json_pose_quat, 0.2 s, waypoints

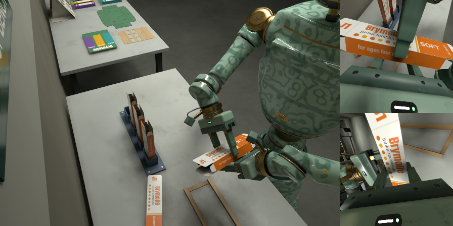R 524 25 229, 13 70 -70, 14 -71 -69, 50. L 530 42 197, 14 -74 -66, -98 0 -21, 55. Base. Camera 949 297 847, -44 -58 -68, -78 62 -2
{"right": {"position": [0.524, 0.025, 0.229], "rotation": [0.378, -0.920, -0.041, -0.089], "gripper": 0.050}, "left": {"position": [0.530, 0.042, 0.197], "rotation": [0.214, 0.614, -0.673, 0.353], "gripper": 0.055}, "base": [0.000, 0.000, 0.000]}

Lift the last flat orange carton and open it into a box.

{"right": {"rotation": [0.379, -0.920, -0.041, -0.089]}}
